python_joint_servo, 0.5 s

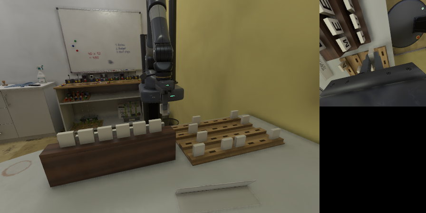R joints 4 35 106 1 39 -99, 431 -22 152, 0 1 -100, -100 -9 0, 12. Torso joints 534. Base. Camera 1018 -149 359, -93 17 -32, 19 98 -3
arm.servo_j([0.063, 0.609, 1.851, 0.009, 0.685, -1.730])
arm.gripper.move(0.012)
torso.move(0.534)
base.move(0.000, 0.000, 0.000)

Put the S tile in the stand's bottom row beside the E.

arm.servo_j([0.336, 0.711, 1.671, -0.002, 0.762, -1.995])
arm.gripper.move(0.000)
